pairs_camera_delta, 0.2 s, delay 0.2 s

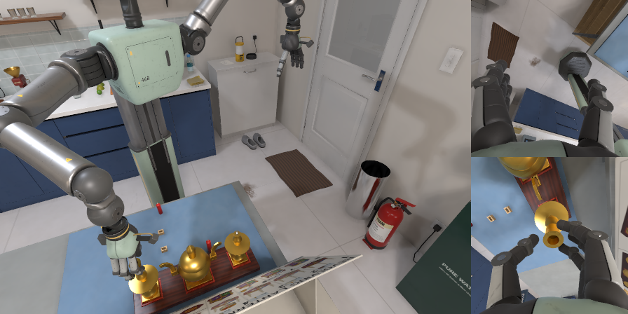R -292 304 712, 3 78 63, 5 62 -78, 48, tips 0 -27 145, 23 20 146, 0 39 147, -23 22 146. L 240 -399 1100, 3 78 63, -68 48 -56, 126, tips 0 76 145, 23 -74 147, 0 -74 147, -23 -74 147. Base. Camera 906, -3 -78 -63

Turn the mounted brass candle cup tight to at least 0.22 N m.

R: position x=-4 y=+2 z=-2 rotation rx=-1.3 ry=-34.4 rz=-27.7 grip=+9 thumb thumb_x=+0 thumb_y=-7 thumb_z=+0 index index_x=+0 index_y=+12 index_z=+1 middle middle_x=+0 middle_y=+3 middle_z=+0 ring ring_x=+0 ring_y=+9 ring_z=+1 | L: position x=+0 y=+0 z=+0 | base forward=+0 left=+0 turn_left=+0.0
